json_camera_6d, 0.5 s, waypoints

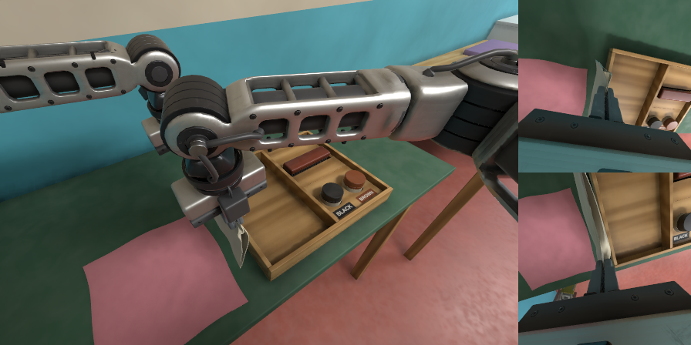R -41 76 384, 8 61 79, 84 -46 27, 3. L -132 -24 490, 7 61 79, 84 -46 28, 3. Base. Camera 480, 0 -72 -69
{"right": {"position": [-0.041, 0.076, 0.384], "rotation": [-0.531, -0.645, 0.550, 0.844, -0.462, 0.273], "gripper": 0.003}, "left": {"position": [-0.132, -0.024, 0.490], "rotation": [-0.535, -0.643, 0.548, 0.841, -0.463, 0.278], "gripper": 0.003}, "base": [0.000, 0.000, 0.000]}

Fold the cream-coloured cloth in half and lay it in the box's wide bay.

{"right": {"position": [0.014, 0.087, 0.452], "rotation": [-0.553, -0.636, 0.539, 0.830, -0.477, 0.289], "gripper": 0.000}, "left": {"position": [-0.081, -0.012, 0.555], "rotation": [-0.557, -0.633, 0.537, 0.828, -0.478, 0.295], "gripper": 0.006}, "base": [0.000, 0.000, 0.000]}
